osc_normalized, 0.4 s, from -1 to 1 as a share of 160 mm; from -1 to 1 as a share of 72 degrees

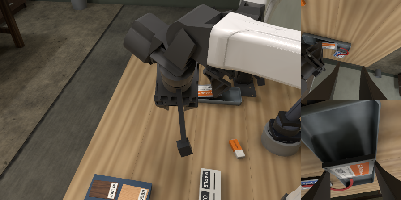R 168 -193 36, 51 -1 -86, 5 100 2, 69. L 294 93 199, 0 -64 -77, 100 2 -1, 34. Camera 287 530 598, 11 -75 -65, -99 -12 -4

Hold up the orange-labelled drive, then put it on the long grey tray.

[0.001, 0.002, -0.017, 0.005, -0.003, -0.001, -1.00, 0.000, 0.000, 0.000, 0.000, 0.000, 0.000, 0.11]
